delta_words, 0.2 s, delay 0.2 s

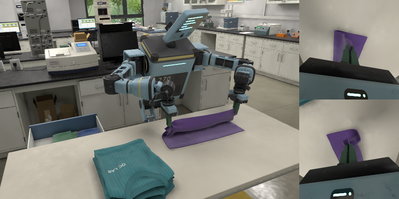R 88 611 1154, 3 100 4, -32 -3 95, 4. L 499 611 1297, -7 100 3, 38 5 -92, 3. Base. Camera 1516, -1 37 93, 100 3 0

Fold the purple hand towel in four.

R right 11 down 29 near 27 tipaway 3 tipleft 1 close 1 L right 12 down 29 near 29 tipaway 3 tipleft 1 close 1 B500500500
